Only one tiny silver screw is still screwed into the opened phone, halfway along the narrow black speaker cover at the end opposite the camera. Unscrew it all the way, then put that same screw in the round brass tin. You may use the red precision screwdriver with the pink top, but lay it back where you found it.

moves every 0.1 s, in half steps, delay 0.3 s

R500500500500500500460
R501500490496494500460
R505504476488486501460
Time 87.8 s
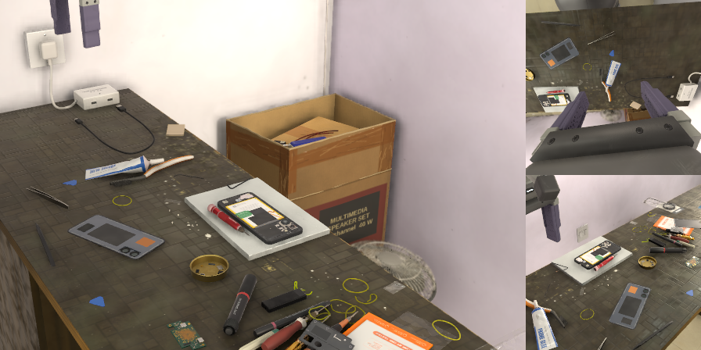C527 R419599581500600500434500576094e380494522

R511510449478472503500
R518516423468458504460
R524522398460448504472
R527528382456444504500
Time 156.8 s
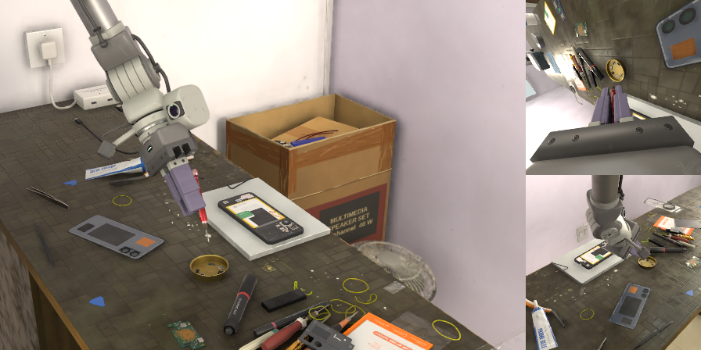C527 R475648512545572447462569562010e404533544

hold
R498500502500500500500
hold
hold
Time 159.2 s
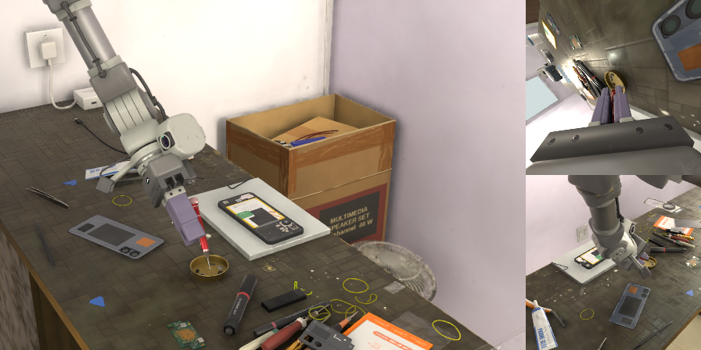C527 R476657506548567443476572565010e403546550

R498502502
R498502502
R498502504
hold
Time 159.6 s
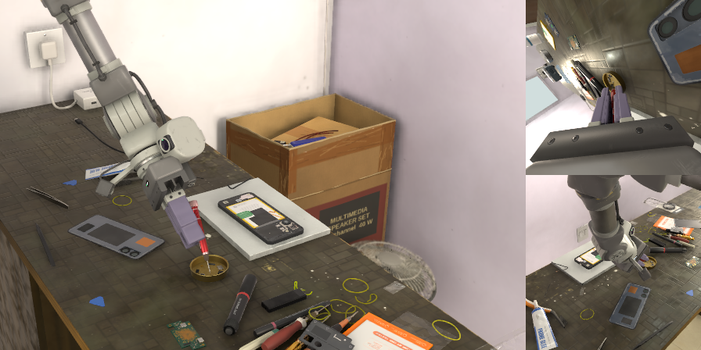C527 R475658507548567443476572565010e403547550

R500504502
R500504502
R498504502
R498504502
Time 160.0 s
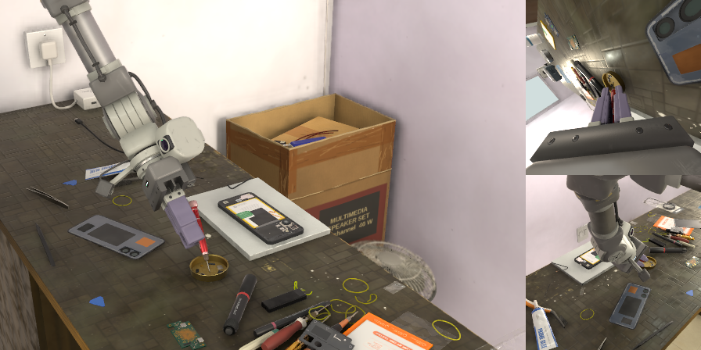C527 R475658507548566443476573564010e403547550

R498504502
hold
hold
hold
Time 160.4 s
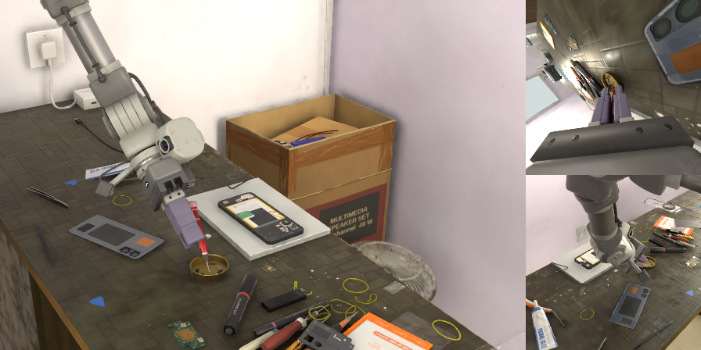C527 R475658508548566443476573564010e403548551

R498500502
R498498504
R498494504
R498492504
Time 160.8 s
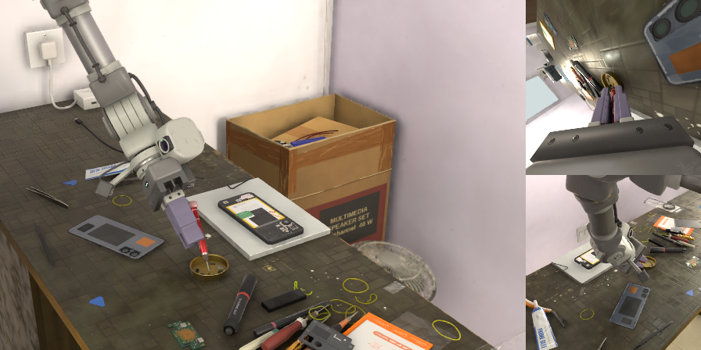C527 R475658508548566443476573564010e403548551

R498488502
R498486504
R498484504
R498482504
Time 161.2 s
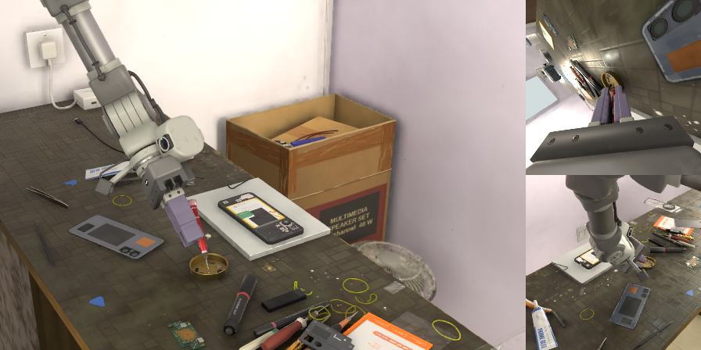C527 R475658508548567443475572565010e403547550

R498482502
R500486500
R500490500500502500500
hold
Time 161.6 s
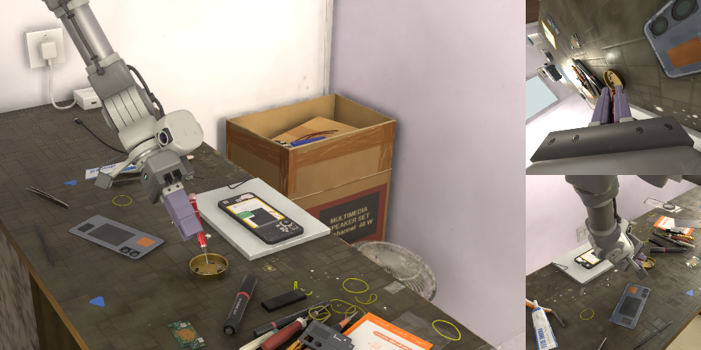C527 R475655509548567443475572565010e402544550

hold
hold
hold
hold
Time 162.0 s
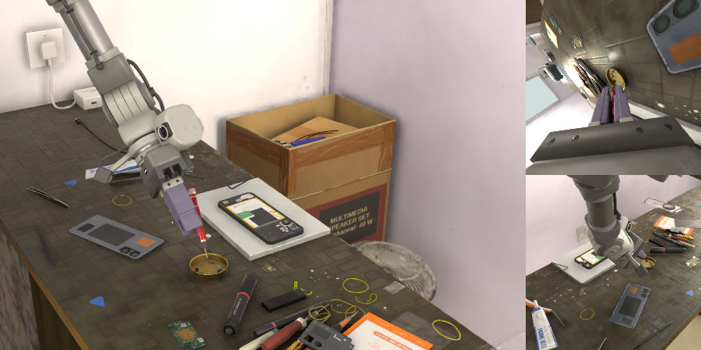C527 R474654509547567443476572565010e402542549

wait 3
R500488502487484513500
R502474506472468528500
R513458517456450545500
R524452531449440553500
R537458548443434559500
R543472558441432561500
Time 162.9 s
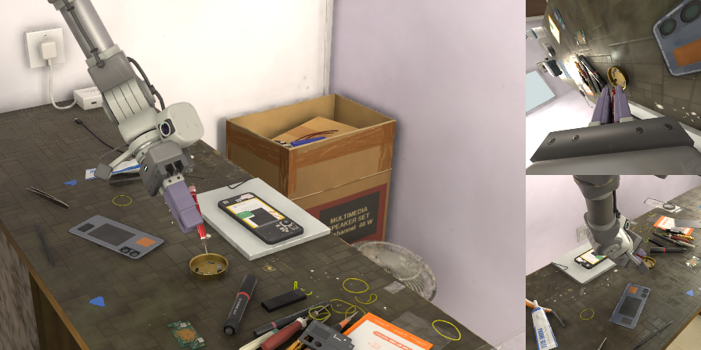C527 R475652510548566442466575557010e403541548

R550494563440432564500
R550514561440434566500
R543536554440434566500
R533550544440436566500
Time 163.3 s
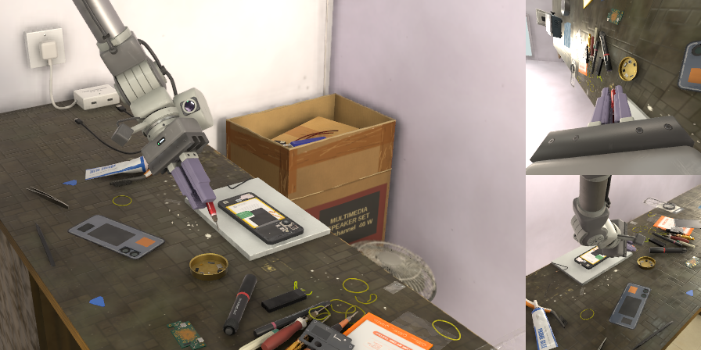C527 R480645517548562439427568512010e408536542

R520552529447442559500
R509542516457454549500
R502526504474472530500
R500512502487486515500
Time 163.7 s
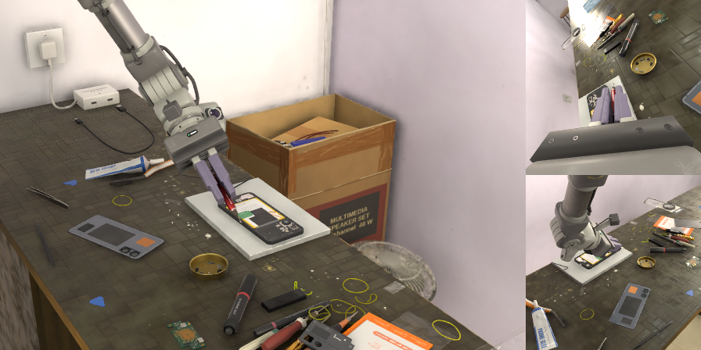C527 R488649527549558435413529460010e414547540

hold
hold
hold
hold
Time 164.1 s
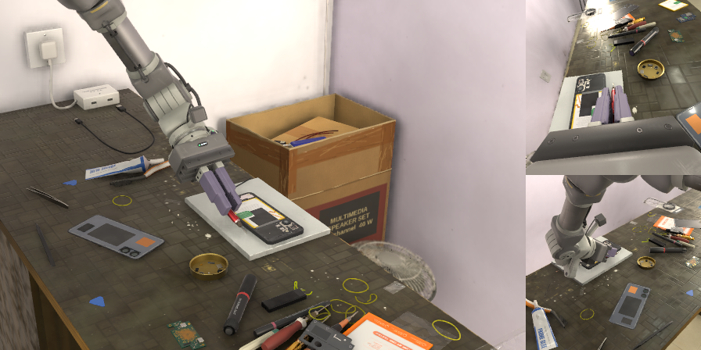C527 R489655529550556434420500439010e416554540

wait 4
R498500498500500500509
R498504498500500498509
R498506498500500498509
R500508498500500500509
R500508500500500500509
R500506500500500500509
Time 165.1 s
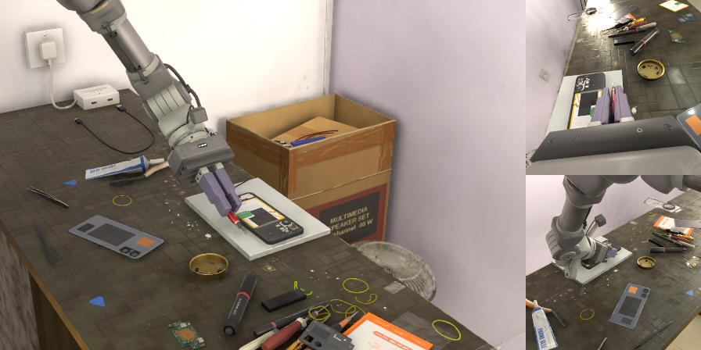C527 R489656529551556434421500439010e416555540

R498506500500500500509
R500504500500500500509
R500502500502500500509
R500502500502500500509
